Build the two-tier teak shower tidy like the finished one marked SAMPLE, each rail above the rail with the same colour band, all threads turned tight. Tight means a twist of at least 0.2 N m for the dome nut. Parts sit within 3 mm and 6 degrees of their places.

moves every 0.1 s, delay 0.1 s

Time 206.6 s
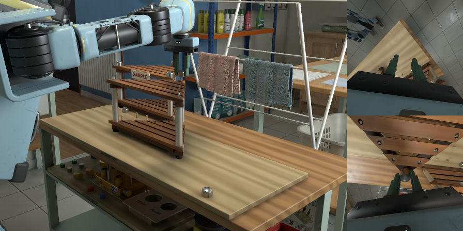C516 R505570606501600500411501545026e487521531 L392561654501600499521501598035e316520651

R500507500
R500505500
hold
hold
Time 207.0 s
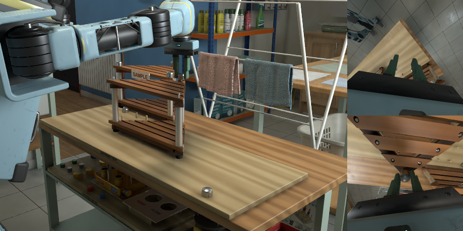C516 R505572606501600500411501545026e487522531 L392561654501600499521501598035e316520651

R499501500500524500500
R499501500500549500500
R499501500500558501500
R499501500500559501500
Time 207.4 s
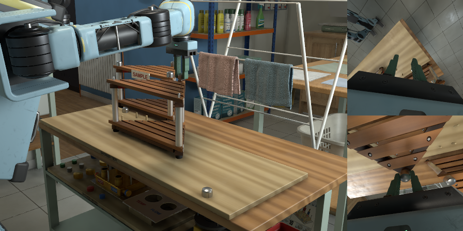C516 R505572606501600499440501580026e487522531 L392561654501600499521501598035e316520651

R499501500500559500500
R499501500501559500500
R499501500501559500500
R499501500501560501500
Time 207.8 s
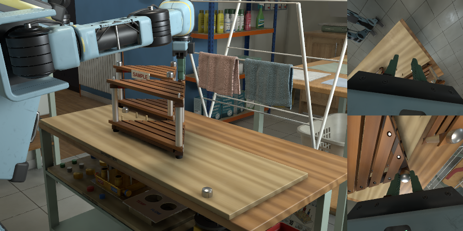C516 R505572606501600499525500597027e487522531 L392561654501600499521501598035e316520651

R499501500501559501500
R499501500501559500500e501497500
R499501500500558500500
R499501500500559500500
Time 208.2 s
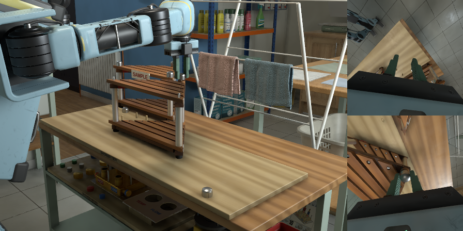C516 R505572606501600499590499543027e487521531 L392561654501600499521501598035e316520651

R499501500501560500500
R499501500501559500500
R500501500500558501500
R499501500500558501500
